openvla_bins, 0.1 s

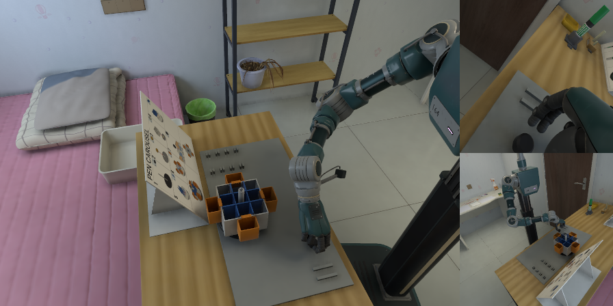R 247 250 921, 2 71 70, 23 68 -70, 40, tips 15 18 124, 24 73 125, 7 72 125, -10 40 66, -21 39 59. Base. Camera 884, -2 -71 -71

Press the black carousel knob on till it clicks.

128 131 131 128 128 128 85 128 129 128 128 127 128 128 127 128 128 128 128 128 128 128 128 128 128
